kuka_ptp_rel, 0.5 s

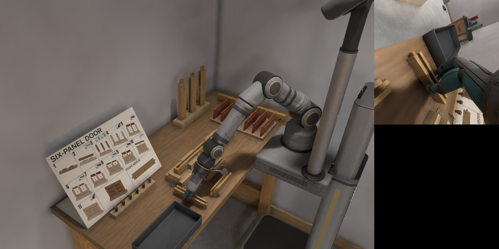R joints -54 44 10 95 -1 5 -40, 304 484 30, 31 -4 -95, -7 100 -6, 20, tips 14 21 106, 18 55 106, 3 54 106. Torso joints 589. Base. Camera -220 1212 979, 49 -67 -56, -81 -59 0

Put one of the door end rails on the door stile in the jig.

PTP_REL {A1 5.71, A2 -6.66, A3 1.07, A4 3.06, A5 1.64, A6 3.07, A7 0.91}
GRIP(35.5)
SET_thumb({thumb_x -0.5, thumb_y -7.1, thumb_z -0.3})
SET_index({index_x 0.1, index_y 7.4, index_z 0.2})
SET_middle({middle_x -0.1, middle_y 8.8, middle_z 0.3})
